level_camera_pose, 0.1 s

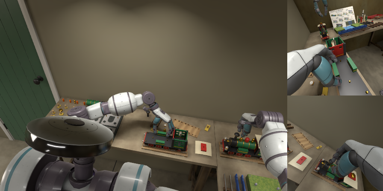R 558 859 711, 0 100 0, 20 0 98, 13, tips 22 41 153, 34 75 155, 9 74 154. L 129 1028 845, -7 94 -34, -98 0 21, 62, tips 21 -16 153, 34 -99 155, 9 -99 154. Base. Camera 1115, 0 64 77, 100 -1 0
R639715428500600500520500598013t500500500i500500500m500500500 L532757461493594466402500521062t500500500i500500500m500500500 B500500500

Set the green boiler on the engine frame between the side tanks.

Rt499500500 L532755461493594466402500521057t500496500i499503499m500502500
